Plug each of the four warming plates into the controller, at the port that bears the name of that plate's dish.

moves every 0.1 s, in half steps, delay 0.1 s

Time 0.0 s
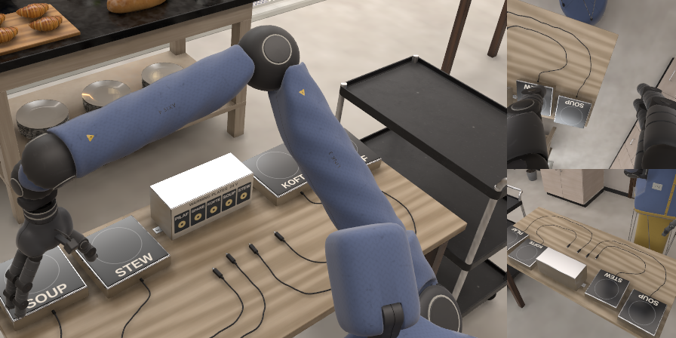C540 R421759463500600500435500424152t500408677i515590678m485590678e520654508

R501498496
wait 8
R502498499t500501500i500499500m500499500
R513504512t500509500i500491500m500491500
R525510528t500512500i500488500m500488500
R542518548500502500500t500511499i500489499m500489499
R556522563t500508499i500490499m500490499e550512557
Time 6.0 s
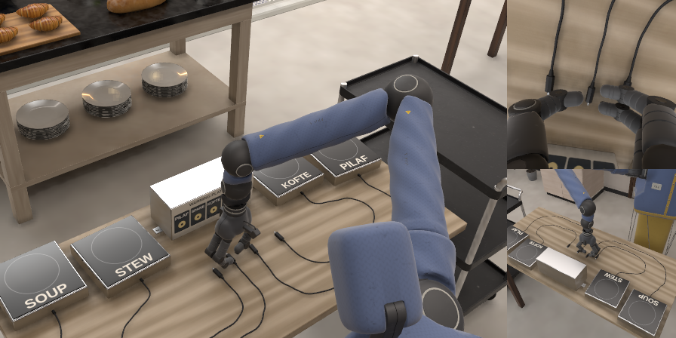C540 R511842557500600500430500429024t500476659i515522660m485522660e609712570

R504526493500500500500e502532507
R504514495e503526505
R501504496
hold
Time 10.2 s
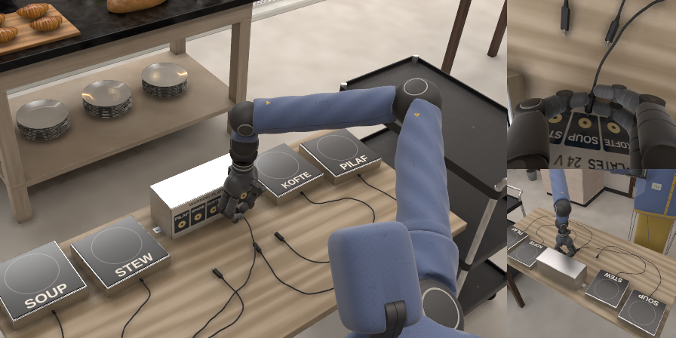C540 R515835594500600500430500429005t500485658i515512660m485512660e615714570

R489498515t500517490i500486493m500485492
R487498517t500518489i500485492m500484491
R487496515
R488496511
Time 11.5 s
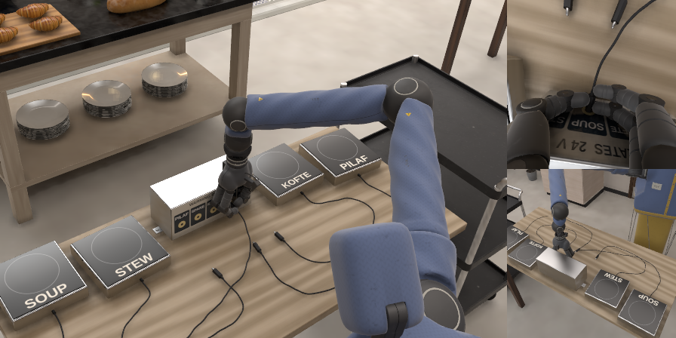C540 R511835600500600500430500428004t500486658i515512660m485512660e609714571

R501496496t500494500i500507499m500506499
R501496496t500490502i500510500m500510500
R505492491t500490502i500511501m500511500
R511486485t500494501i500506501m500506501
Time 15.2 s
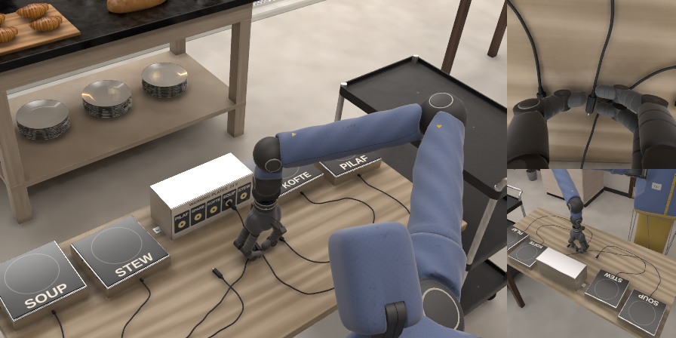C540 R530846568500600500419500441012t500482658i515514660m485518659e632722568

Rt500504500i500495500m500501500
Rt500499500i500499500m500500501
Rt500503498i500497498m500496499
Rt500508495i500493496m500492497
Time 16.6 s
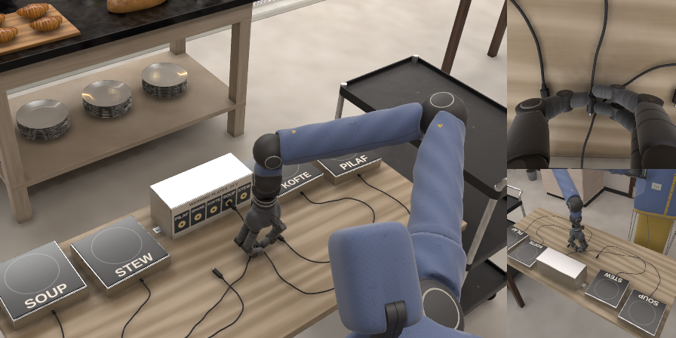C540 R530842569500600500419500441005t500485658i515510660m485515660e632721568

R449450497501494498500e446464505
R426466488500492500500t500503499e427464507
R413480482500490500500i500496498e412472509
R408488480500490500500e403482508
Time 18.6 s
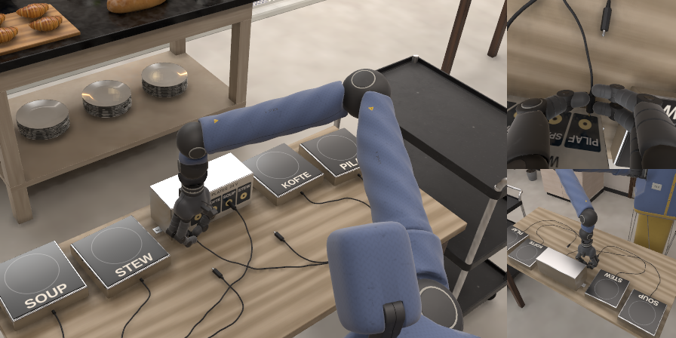C540 R482835569500600500430500429004t500486659i515510661m485513660e583709569

Rt500513492i500488493m500490495
R498496499500504500500
R496496505500506500500t500514491m500489495
R496498507500508500500i500487492
R494498507500508500500t500515490m500489494
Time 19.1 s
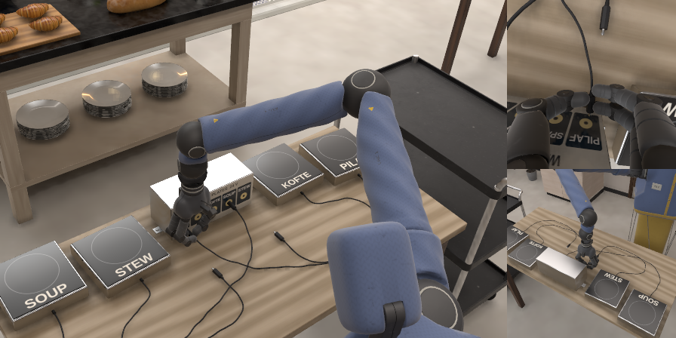C540 R482835569500600499428500430003t500486659i515510661m485513660e583710569

R493496508500506500500
R493496508502504501500t500516489i500486491
R491496510
R489496509t500517489m500488494
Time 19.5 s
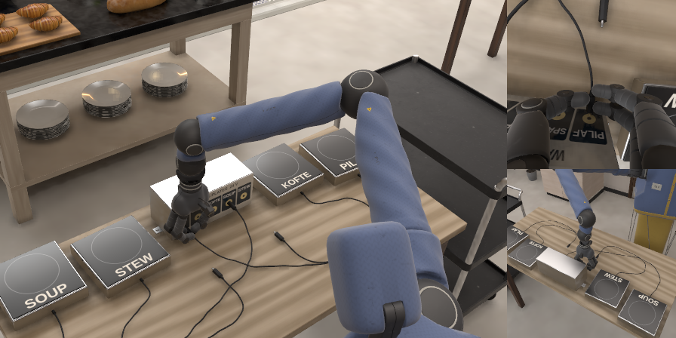C540 R481835572500600500425500434003t500486659i515510661m485513660e582710569

R489496509
R488496511t500518488i500485490m500487493
R486494512
R483494514t500519487i500483490m500485491
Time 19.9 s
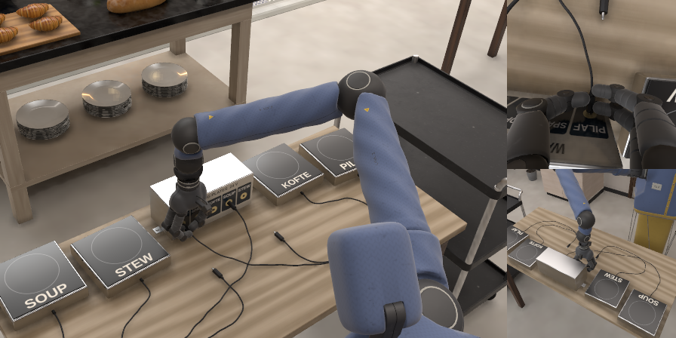C540 R479835574500600500425500434003t500486659i515510661m485513660e580710569

hold
hold
R495496503m500485491
R501496498500500500500t500513491i500490493m500490494
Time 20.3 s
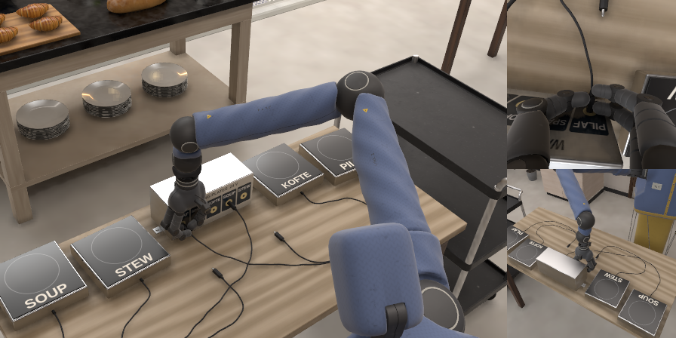C540 R478835574501600500425500434003t500486659i515510661m485513660e579711569

R503496497t500500497i500503498m500501498
R502496494t500491500i500512499m500509500
R505490489t500489501i500513500m500510500e504494499
R511484485t500490501
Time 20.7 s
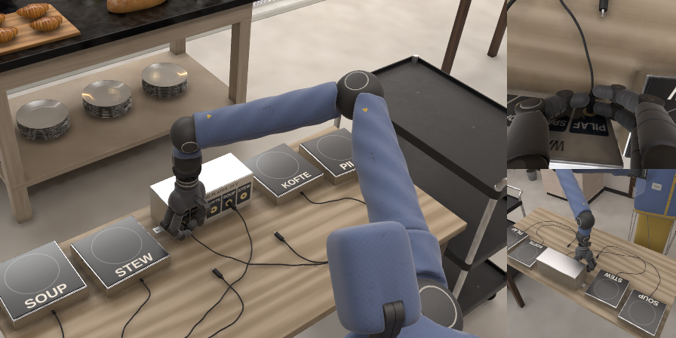C540 R478835574501600499425500434013t500481658i515516659m485518659e580710569

R514476481t500496500
R515472477t500500499i500501500m500501500
R526474464500496500500t500501500
R539484447500492500500
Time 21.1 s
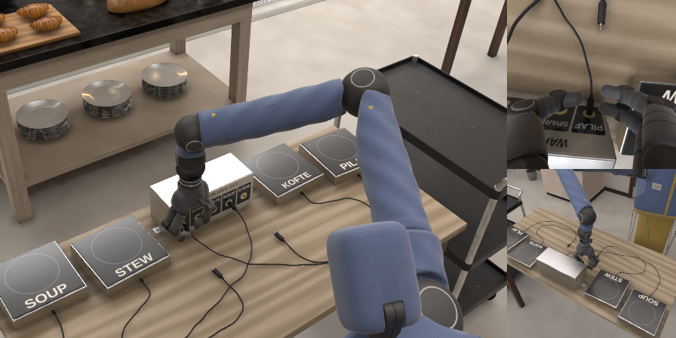C540 R481831571500600500425500434026t500475658i515523660m485523660e583708569

R549506433500488500500e537504503
R552522426500486500500e534508504
R547526433500486500500
R540522445498488499500
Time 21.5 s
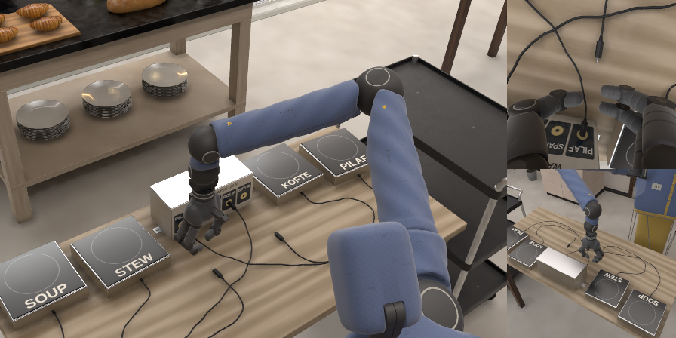C540 R491832557500600500431500428025t500476659i515523660m485523660e592708569

R529514461499492498500
R516506476498496499500
R507502485498498499500
hold
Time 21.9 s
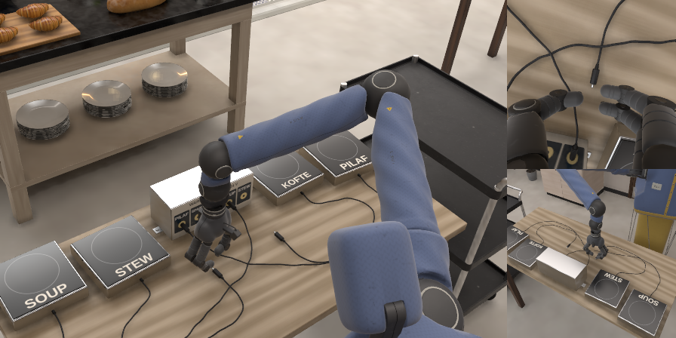C540 R497835549500600500435500424025t500476659i515523660m485523660e595710570

hold
hold
hold
R511508485502500501500
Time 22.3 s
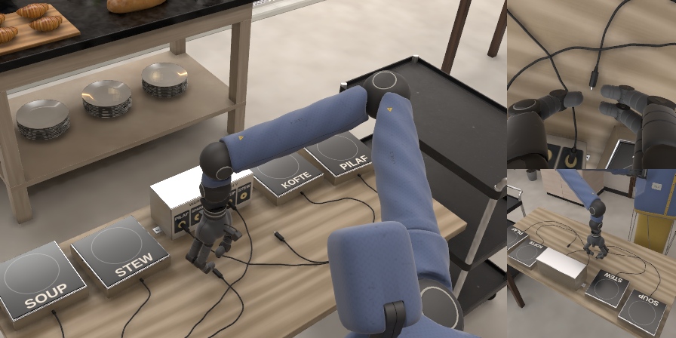C540 R498836548501600499436500423025t500476659i515523660m485523660e595710570

R523518473e512508502
R523528471
R518532474
R513534483
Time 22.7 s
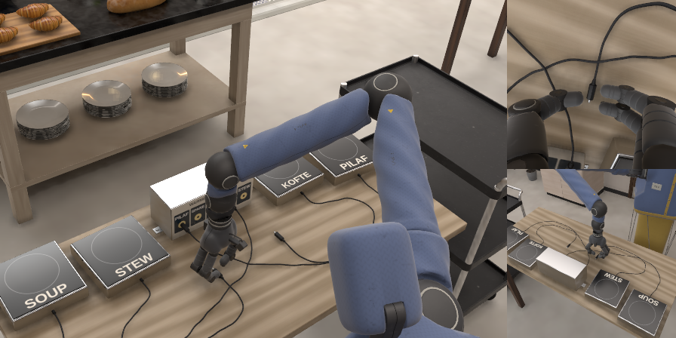C540 R502841544500600500436500423025t500476659i515523660m485523660e597712571

R507530490
R504516495
hold
hold
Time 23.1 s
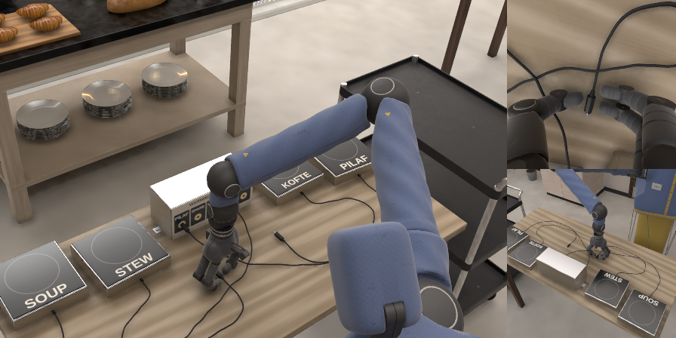C540 R503846542500600500436500423024t500476658i515522659m485523659e596715571

Rt500503501i500497501m500497501
Rt500504501i500496501m500496501
Rt500504500m500496500
Rt500504500i500495500m500495500
Ri500495500m500495500
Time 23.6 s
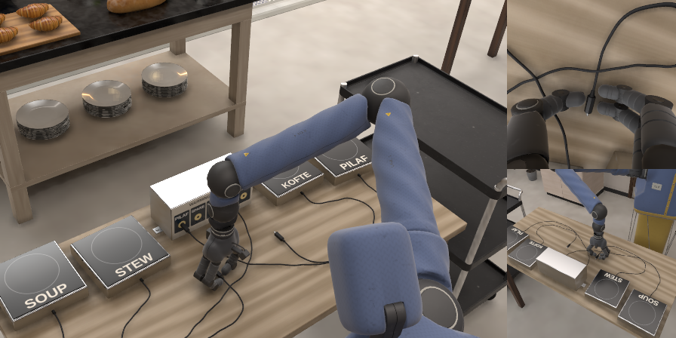C540 R503846542500600500436500423018t500479659i515519660m485520660e596715571

Rt500503500m500495500
Rt500503500i500496500m500496500
Rt500503501i500496501m500496501
Rt500498501i500496501m500501501
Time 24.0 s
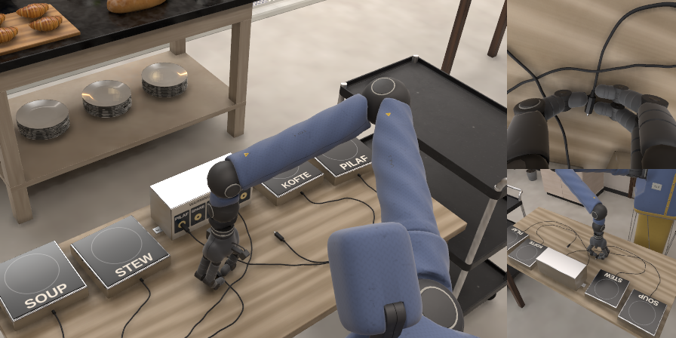C540 R503846542500600500436500423009t500483658i515514659m485515660e597715571

Rt500501499i500499499m500499499
Rt500507496i500495497m500494497
R501502498t500511494i500492496m500491496
R501498498t500512494i500491496m500490496
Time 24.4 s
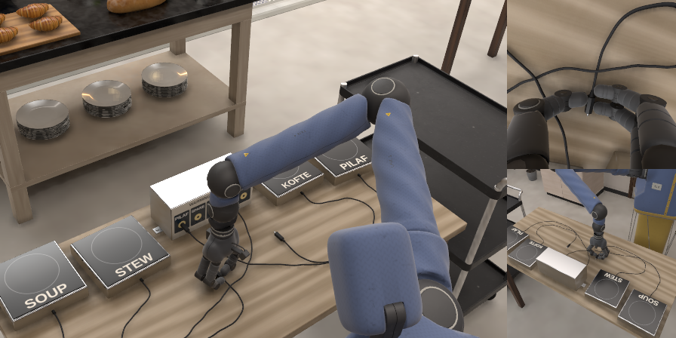C540 R503846542500600500436500423007t500483658i515513659m485514659e596715572

R497482503499502502500
R495462509
R496444520i500491496m500490495e524480497
R501436532499500502500e537476495
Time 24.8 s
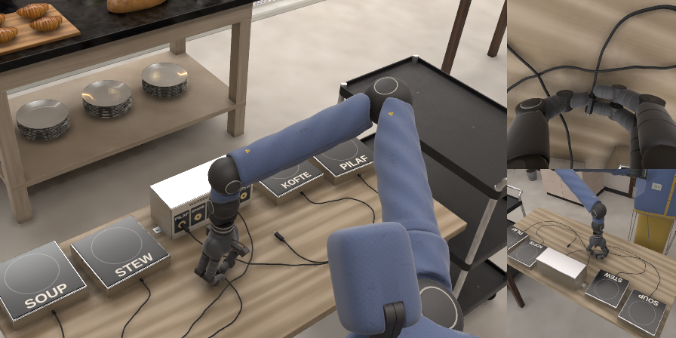C540 R503843543499600500435499424005t500485657i515512660m485513660e599714571

R519450554496502505500e566494495
R539472572494504507500e589516496
R548486583493504508500e593528495
R551490586494504507500e590530494
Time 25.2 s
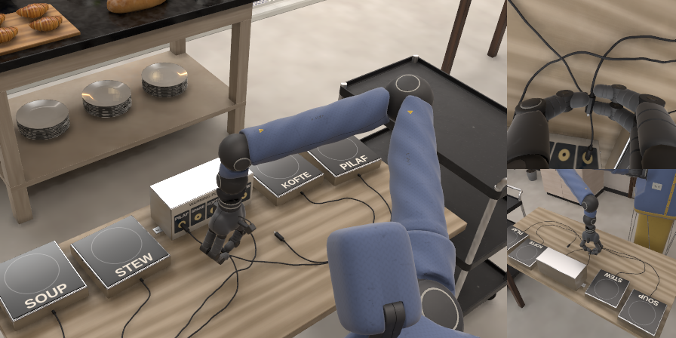C540 R507833555496600497434495425005t500485657i515512660m485513660e612713570

R551490586496502507500e580528491
R551490587496502507500e574528489
R552490585496504507500e566526489
R551492587496504507500e555524490
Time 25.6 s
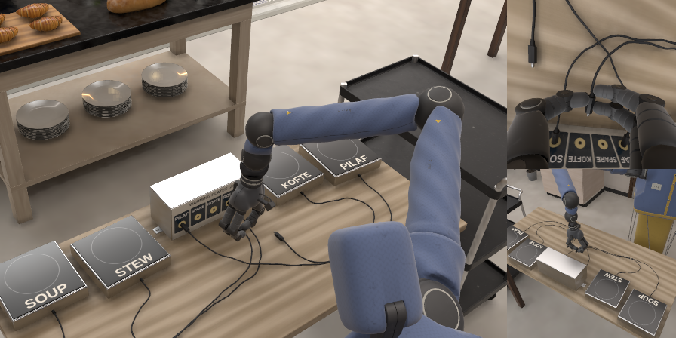C540 R517831575489599492433487427005t500485657i515512660m485513660e630718568

R548494583496504507500e545522491
R539498577496504505500
R518506566497502503500
R496514553
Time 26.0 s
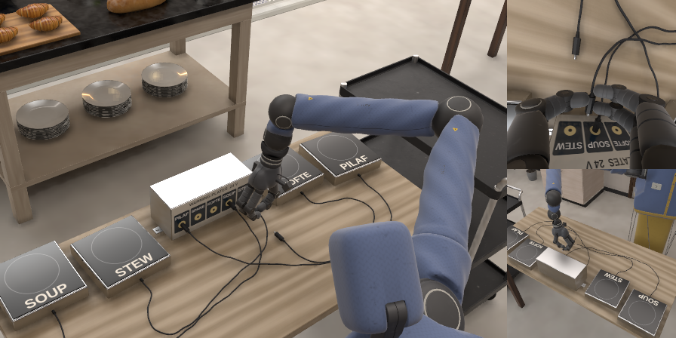C540 R528831593484598488432480430005t500485657i515512660m485513660e641723566

R485516535
R486512519
R493504504
hold
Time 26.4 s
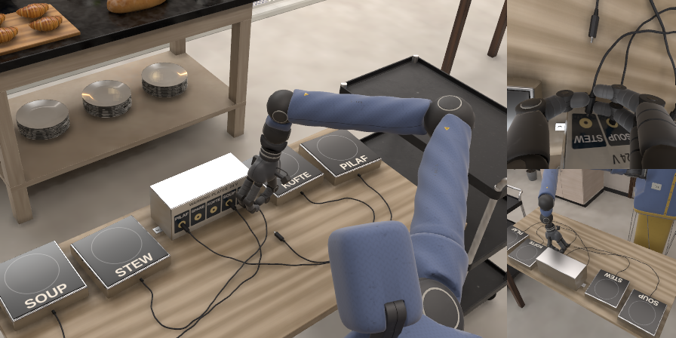C540 R526835602483598486432479430005t500485657i515512660m485513660e636723567

hold
R501496498502500501500
hold
hold
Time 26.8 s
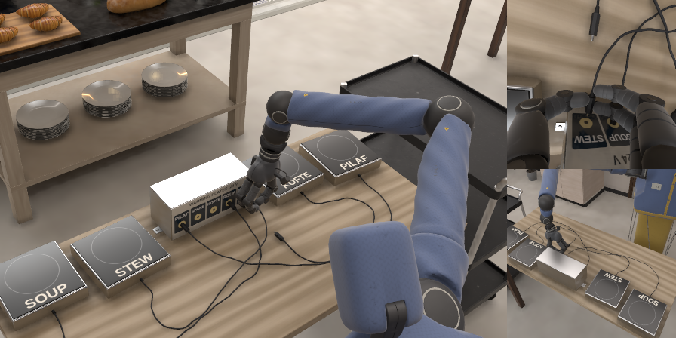C540 R526835602483598487432479430005t500485658i515512660m485513660e636723567

hold
R498496499499500498500t500513493i500489494m500488494
R496496501495500496500t500517490i500486492m500485492
R493496502494500494500i500485491m500484491
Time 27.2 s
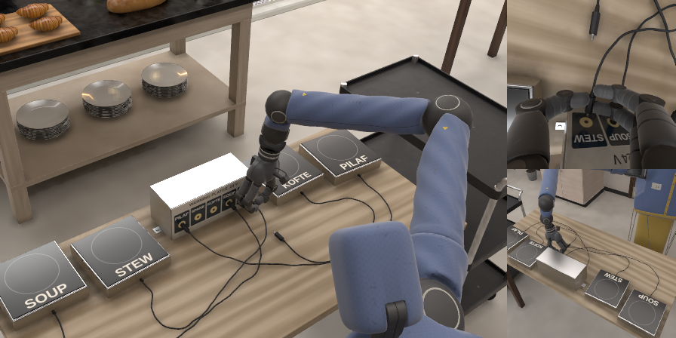C540 R525835603484598487432479430004t500486658i515512660m485513660e635723568

R495496503494500494500
R493494504495500496500t500517489
R494496505495500496500
R493496508
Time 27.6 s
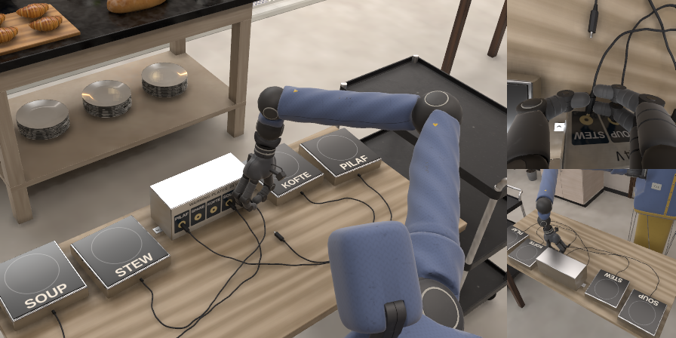C540 R524835604488598482431478431004t500486657i515512660m485513660e629721569

R490496512
R490496512
R488496511
R488494513
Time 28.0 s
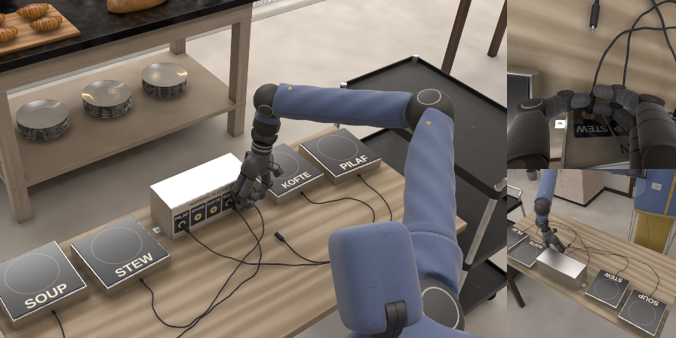C540 R523835606489597481431478431004t500486657i515512660m485513660e624721570

R487494515
R488496513
hold
hold
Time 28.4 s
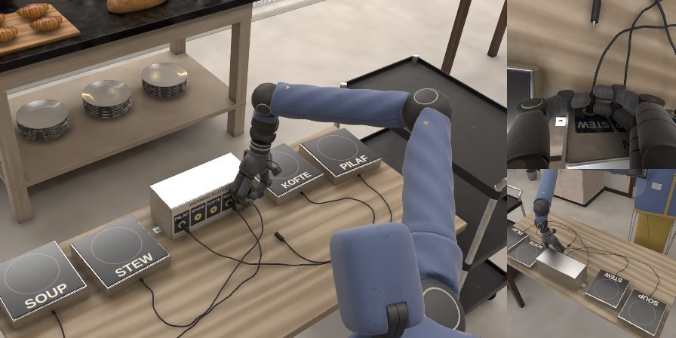C540 R522835608489597481431478431004t500486658i515512660m485513661e622721570

R497496503
R501496498t500511493i500491494m500489493
R501496496t500499499i500502498m500500497
R501496496t500490502i500510500m500508499
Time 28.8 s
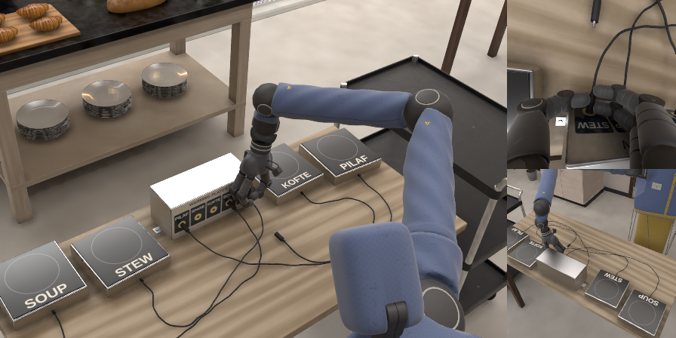C540 R522835608488597481431478431004t500486658i515512660m485514661e623721570

R505492491t500489503i500511501m500509500
R509486484t500490501m500509500
R512478483t500497500i500503501m500504501
R514472481t500500499m500501500
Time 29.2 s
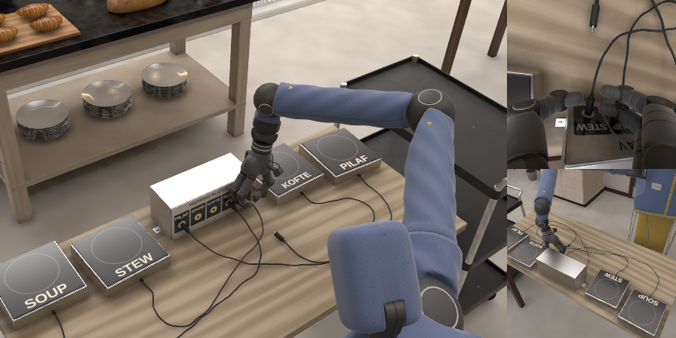C540 R523833606488598481431478431025t500475659i515523660m485523660e625721570

R524472470503500497500
R534478458508500494500m500499500
R543498446515498492500
R554522439520496489500e545514489
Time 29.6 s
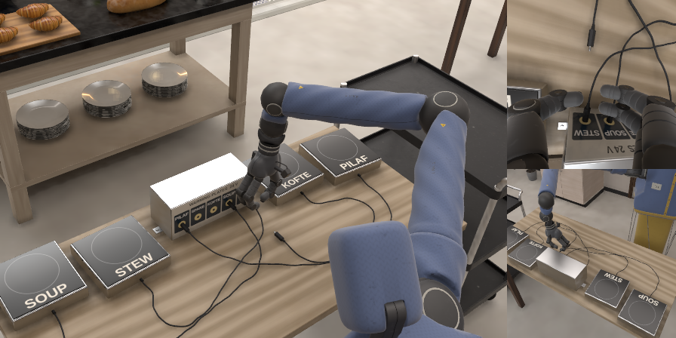C540 R529829599491599486430484430025t500476658i515523660m485523660e633721568

R550526444518496489500e536510490
R539522453514498489500
R527514466511498493500
R517508478506498495500
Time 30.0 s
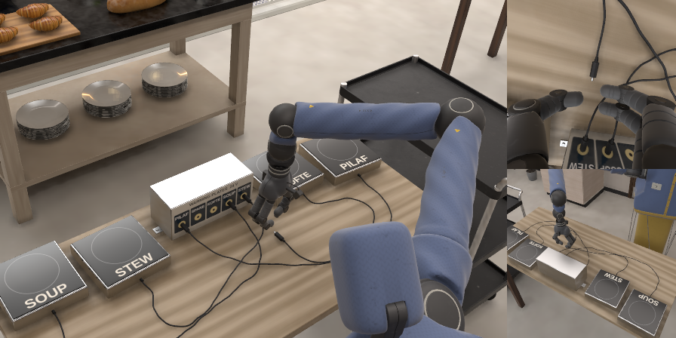C540 R539835588499600498431498427024t500476659i515523660m485523660e642723565

R510502488502500499500
hold
hold
R499496498
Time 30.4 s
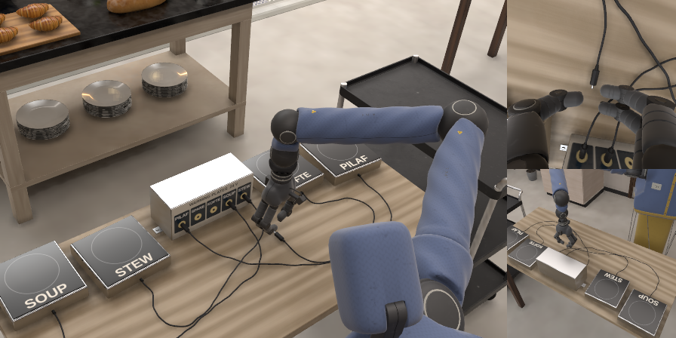C540 R541836587499600501432500427024t500476659i515523660m485523660e644724565

hold
hold
hold
R512506483
R522518469
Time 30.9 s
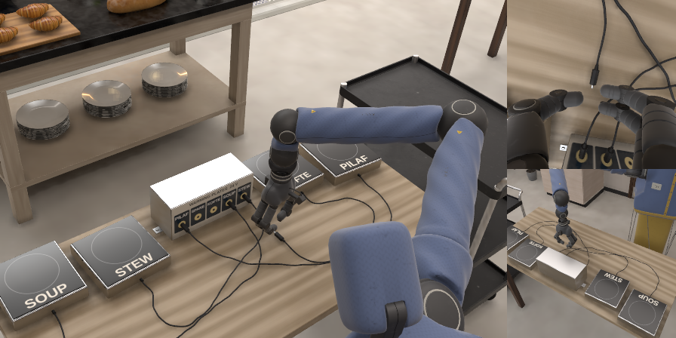C540 R541836586500600500432500427024t500476659i515523660m485523660e645725565

R525526466499500498500
R519532472
R512534481e506514500
R507530490e506510500
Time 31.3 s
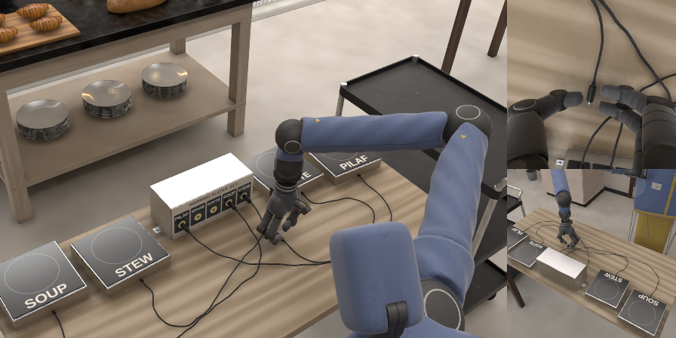C540 R545842581501600500432500427024t500476659i515523660m485523660e647728564

R502514494e502506501
R501502496e500504500
Re500502500
hold
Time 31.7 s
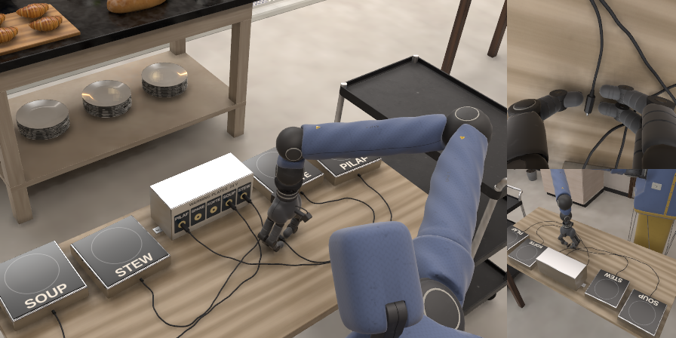C540 R546846580501600500432500427024t500476658i515522660m485522660e647729564

Rt500504500i500496500m500496500
hold
Rt500504500i500495500m500496500
Rt500503501i500496501m500496501
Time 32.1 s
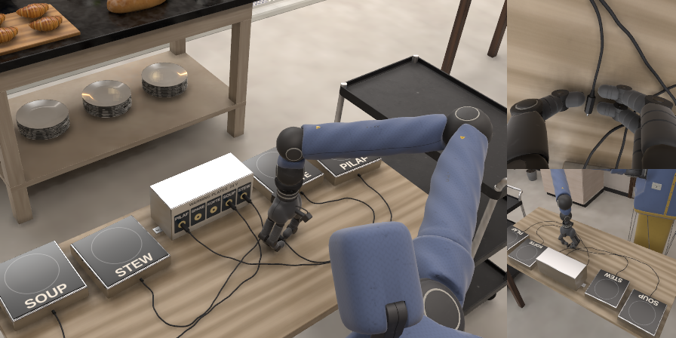C540 R546846580501600500432500427017t500479658i515519659m485519659e647728564

Rt500503501i500496501m500496501
Rt500503500i500496500m500496500
Rt500504500i500495500m500495500
Rt500504500i500495500m500495500
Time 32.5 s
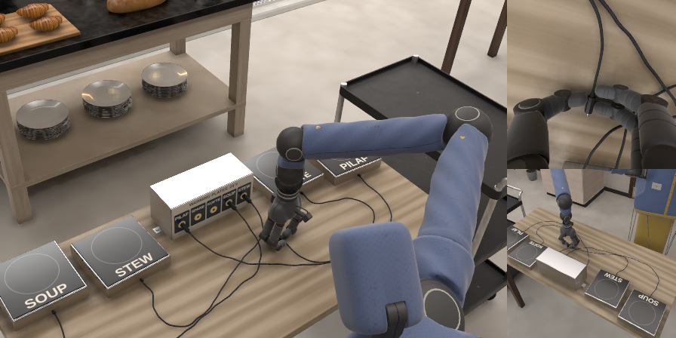C540 R546846580501600500432500427010t500482658i515514660m485515660e647728564

Rt500499500i500500501m500500501
Rt500504497i500496498m500496498
Rt500509495i500493496m500493496
Rt500513493i500490495m500490495
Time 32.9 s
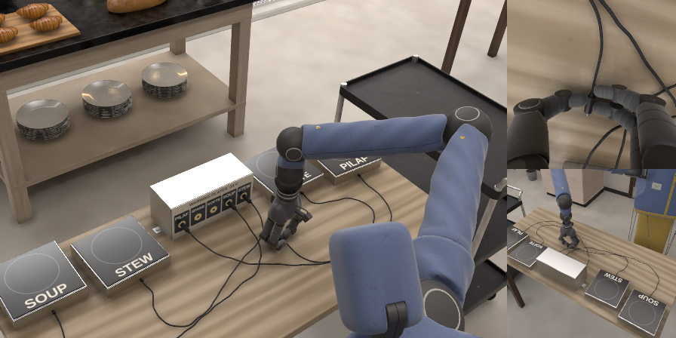C540 R546846579501600500432500427007t500483658i515512660m485513660e647728564

R500496500
R498480501
R492462506502500499500
R479444506
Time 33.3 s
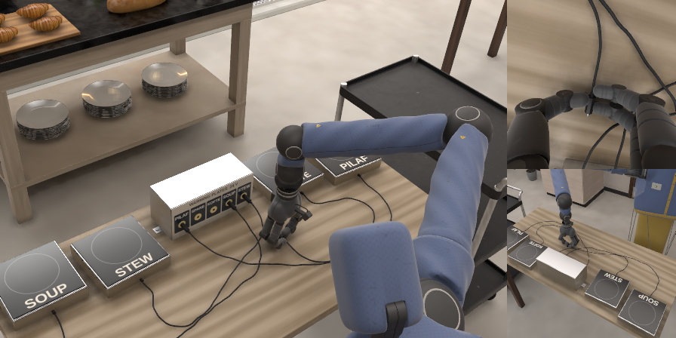C540 R546844580501600500432500427005t500485657i515512660m485513660e647728564

R465438506503500497500
R439450500507500492500e417450519
R414468495510502486500e371438526
R401480489511502485500e351444524
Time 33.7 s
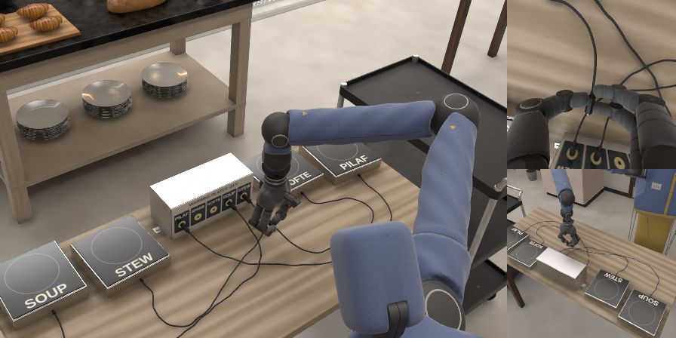C540 R536833582505600504432506427005t500485657i515512660m485513660e638721566

R399486488510502486500e353456516
R403490489512502487500
R412494494512502489500
R429506506506500493500e390470492
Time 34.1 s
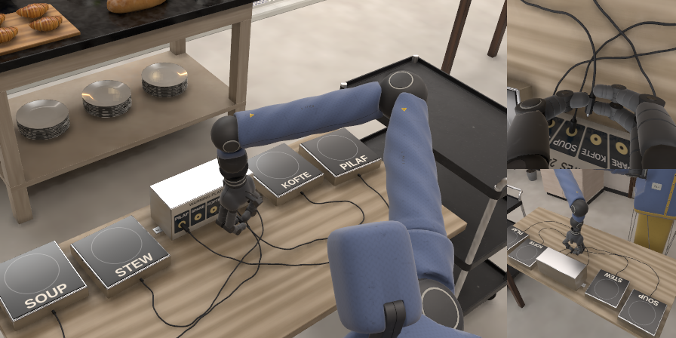C540 R515831581516598512432520430005t500485657i515512660m485513660e605710570

R451516519e424474490
R470514522502500501500
R485512516
R494506507
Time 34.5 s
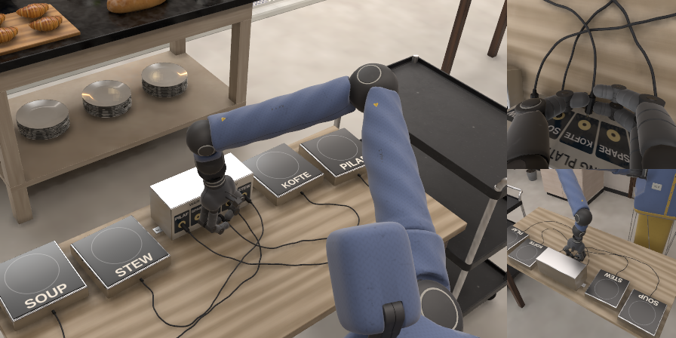C540 R505835585519597513432523430005t500485657i515512660m485513660e587705568

hold
R501496498
hold
hold
hold
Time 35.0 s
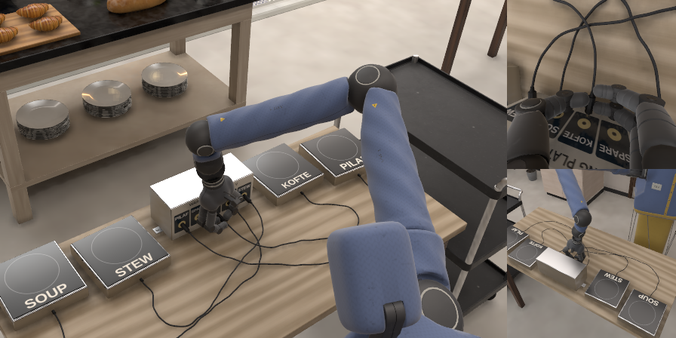C540 R504835585518597514432523430005t500485657i515512660m485513660e586705568

hold
R496494505500502500500t500513493i500489494m500488494
R492494514500504500500t500516490i500486492m500485492
R488496517t500517490i500485492
R487496515
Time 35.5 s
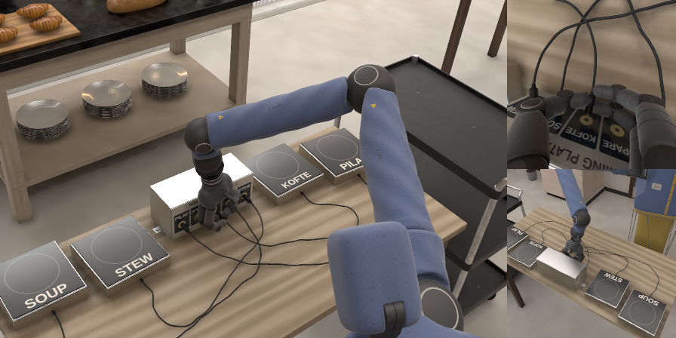C540 R503835588518597513431522431004t500486657i515512660m485513660e585706568

R488496511m500484491
R491494510i500485491
R488494511t500515491i500486492m500485492
R488494513t500517490i500484491m500484491
